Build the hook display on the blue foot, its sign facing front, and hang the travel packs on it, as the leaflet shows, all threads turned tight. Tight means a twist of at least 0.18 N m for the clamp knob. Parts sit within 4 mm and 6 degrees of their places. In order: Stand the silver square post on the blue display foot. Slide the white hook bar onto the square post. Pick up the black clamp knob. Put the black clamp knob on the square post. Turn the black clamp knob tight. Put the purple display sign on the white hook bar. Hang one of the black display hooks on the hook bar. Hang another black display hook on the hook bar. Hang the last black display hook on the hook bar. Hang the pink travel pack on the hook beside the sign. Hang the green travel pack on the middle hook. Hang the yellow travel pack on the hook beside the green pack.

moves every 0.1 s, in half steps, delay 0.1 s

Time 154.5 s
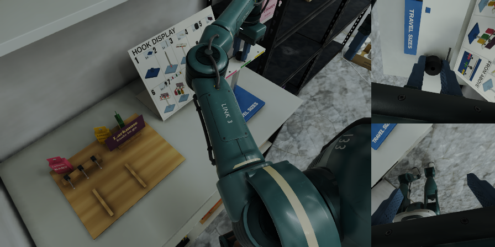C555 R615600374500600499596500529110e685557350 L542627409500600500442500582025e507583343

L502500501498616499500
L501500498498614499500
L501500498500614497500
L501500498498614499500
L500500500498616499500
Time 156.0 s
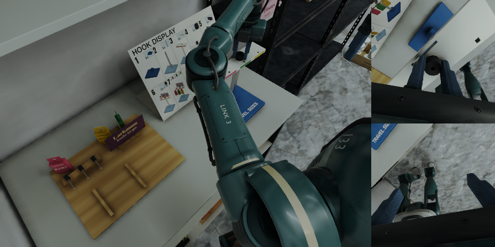C555 R615600374500600499596500529110e685557350 L542627410501600500596500472025e507585344

hold
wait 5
L500496500500478500511
L500496500500452500500
L498498499500424500500
L498502499500404500500
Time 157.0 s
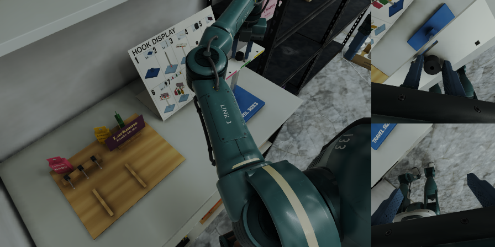C555 R615600374500600499596500529110e685557350 L542627409500600500599500487036e508584344

L500502500500394500500
L500500500500390500500
L500500500500388500500
L500500500500388500500
L500500500500390500500
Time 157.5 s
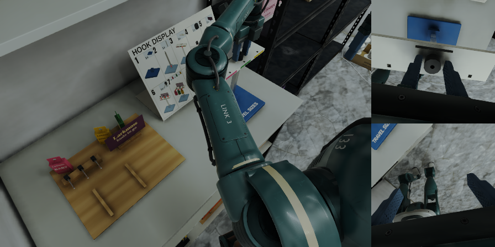C555 R615600374500600499596500529110e685557350 L542627409500600500570500571036e508584344

L500500500500390500500
L500500500500390500500
L500500500502390501500
L500500500502390501500
L500500500500390500500
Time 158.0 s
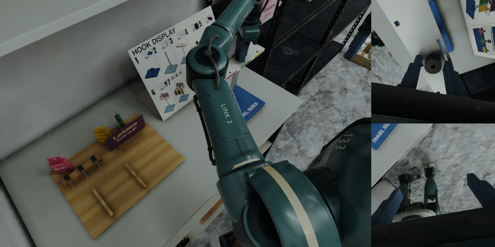C555 R615600374500600499596500529110e685557350 L542627409500600500479500598036e508584343

L500500500500390500500
L500500500500390500500
L500500500500392500500
L500500500500392500500
L500500500502390501500
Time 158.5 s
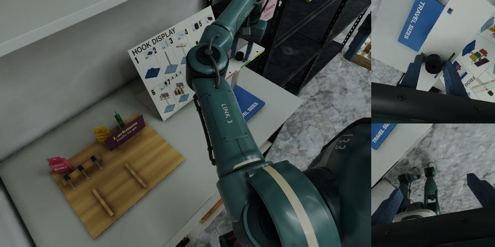C555 R615600374500600499596500529110e685557350 L542627409501600500407501536036e508583343

L500500500502390501500
L500500500500390500500
L500500500500390500500e501490498
L500500500500390500500
L500498500500390500500
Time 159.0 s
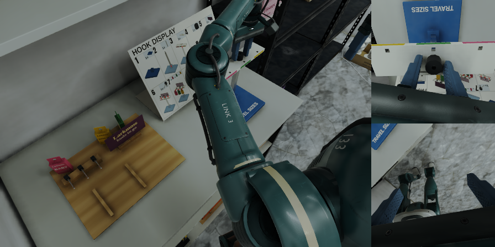C555 R615600374500600499596500529110e685557350 L542627409501600500418500442036e507582343

L500500500500392500500
L500500500500390500500
L500500500500388500500
L500500500500394500500
L500500500500412500500
